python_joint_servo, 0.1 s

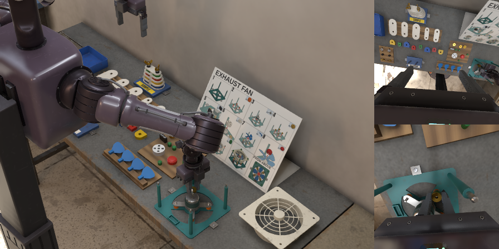R joints 67 58 -110 97 -51 -17 -134, 381 -294 40, 0 0 -100, 98 -17 0, 23. L joints 136 20 -124 91 -75 42 153, 510 114 467, 0 0 -100, 0 -100 0, 110. Torso joints 924. Base. Camera -576 -1173 1452, 55 52 -65, 68 -73 -1
right.servo_j([1.163, 1.008, -1.922, 1.701, -0.892, -0.296, -2.339])
right.gripper.move(0.023)
left.servo_j([2.371, 0.345, -2.158, 1.580, -1.309, 0.735, 2.678])
left.gripper.move(0.110)
torso.move(0.924)
base.move(0.000, 0.000, 0.000)

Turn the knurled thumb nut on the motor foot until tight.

right.servo_j([1.123, 1.012, -1.868, 1.695, -0.909, -0.308, -1.892])
right.gripper.move(0.021)
left.servo_j([2.369, 0.345, -2.158, 1.580, -1.308, 0.734, 2.678])
